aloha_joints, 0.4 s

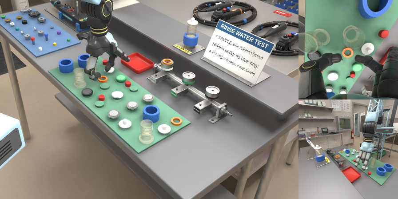R joints -6 47 -5 104 8 27 2, 727 21 888, 4 0 -100, 99 -12 4, 35, tips 0 -30 158, 30 122 160, 0 28 160, -30 124 158. Torso joints 596. Camera -231 -595 1626, 73 32 -60, 42 -91 4
[-0.104, 0.821, -0.094, 1.812, 0.142, 0.477, 0.041, 0.23, 0.000, -0.030, 0.158, 0.030, 0.122, 0.160, 0.000, 0.028, 0.160, -0.030, 0.124, 0.158, 0.596]

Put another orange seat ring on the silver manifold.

[-0.100, 0.852, -0.089, 1.807, 0.143, 0.450, 0.037, 0.22, 0.000, -0.028, 0.158, 0.030, 0.126, 0.155, 0.000, 0.027, 0.160, -0.030, 0.126, 0.157, 0.596]
